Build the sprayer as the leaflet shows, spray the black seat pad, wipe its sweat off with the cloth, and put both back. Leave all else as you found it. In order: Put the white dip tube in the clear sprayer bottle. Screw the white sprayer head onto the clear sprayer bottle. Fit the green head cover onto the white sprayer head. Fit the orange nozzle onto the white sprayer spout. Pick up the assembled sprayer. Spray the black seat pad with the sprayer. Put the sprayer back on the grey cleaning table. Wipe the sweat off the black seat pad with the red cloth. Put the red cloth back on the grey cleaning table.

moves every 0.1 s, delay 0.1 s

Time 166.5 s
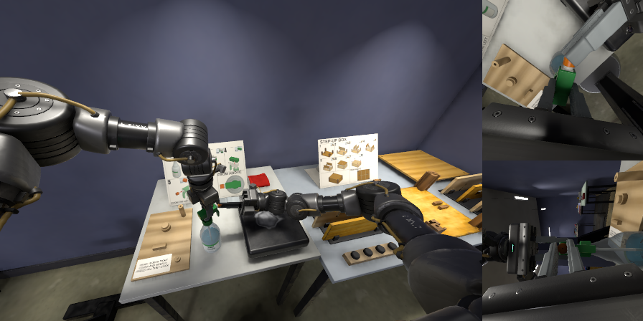C536 R481619347401489488488598517017e601594328 L472621339500600500562500422025e423527308

hold
hold
hold
hold
hold
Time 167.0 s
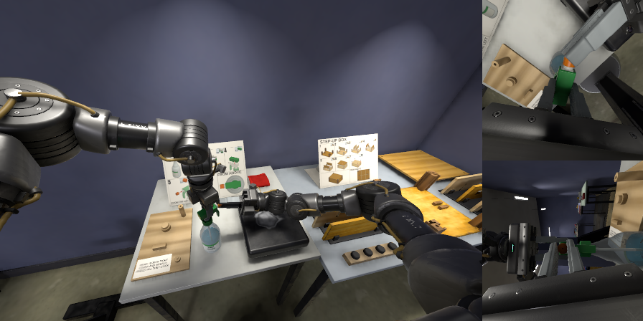C536 R481619347401489488488598516017e601594329 L472621339500600500562500422025e423527308

hold
hold
hold
hold
hold
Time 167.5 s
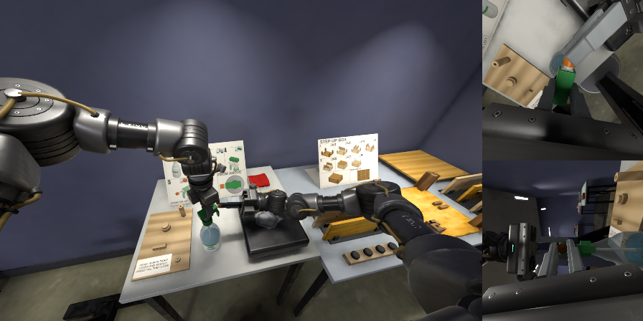C536 R481619347401489488488598516017e601594329 L472621339500600500562500422025e423527308

hold
hold
R500499500500500500504
R499499499500500500520 L499500499500500501525
hold
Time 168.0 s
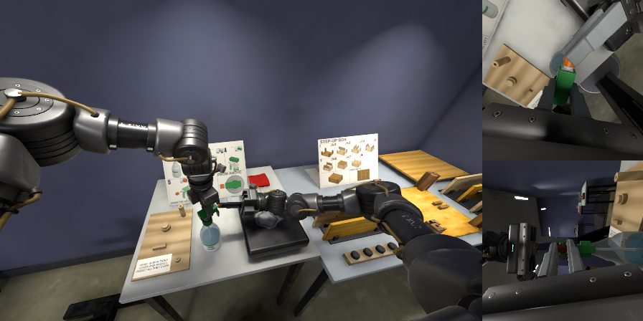C536 R481618347401489488488598517024e601594329 L472621339500600500562500422025e423527308

hold
hold
hold
hold
L500499500500500500519
